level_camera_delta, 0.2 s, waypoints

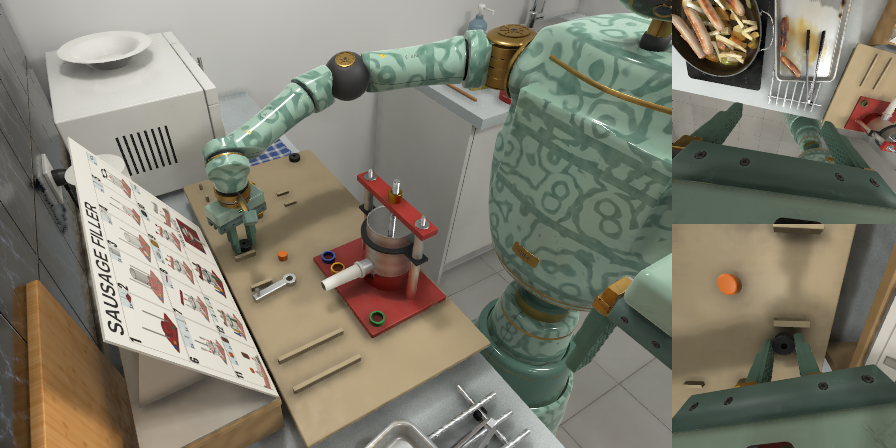R -203 655 666, 0 100 0, -72 0 -70, 29. L 226 318 138, 0 100 0, -48 0 87, 110. Base. Camera 730, -1 67 74, 100 1 0

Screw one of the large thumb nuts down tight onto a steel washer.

R500485500500500500471 L500500500 B500500500
